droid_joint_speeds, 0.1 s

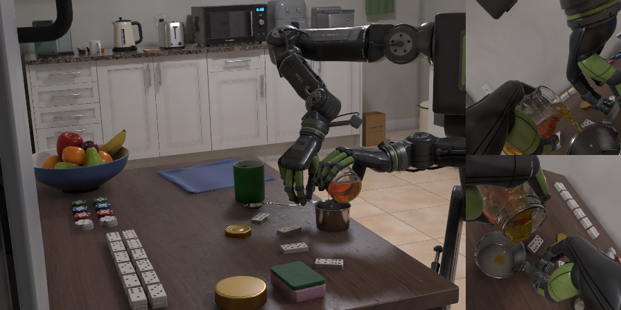R joints 7 92 -37 133 30 -55 81, 358 -373 57, -1 0 -100, 96 -26 -1, 15, tips 15 31 124, 23 60 126, 6 61 125, -10 42 59, -21 41 53. L joints 55 -5 -93 86 154 45 -97, 430 -292 107, 49 -51 -70, -45 54 -71, 34, tips 17 -13 123, 25 -66 124, 10 -59 127, -12 -67 121, -27 -74 109. Torso joints 368. Camera 1690 157 507, -86 -46 -24, -46 89 -4

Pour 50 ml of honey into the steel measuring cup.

[0.01, 0.02, 0.01, 0.02, 0.03, -0.01, 0.00, 0.99, 0.000, 0.000, 0.000, 0.000, 0.000, 0.000, 0.000, 0.000, 0.000, 0.000, 0.000, 0.000, 0.000, 0.000, 0.000, -0.13, 0.01, 0.17, 0.06, 0.06, -0.01, -0.47, 0.80, 0.000, 0.000, 0.000, 0.000, 0.000, 0.000, 0.000, 0.000, 0.000, 0.000, 0.000, 0.000, 0.000, 0.000, 0.000, -0.010]
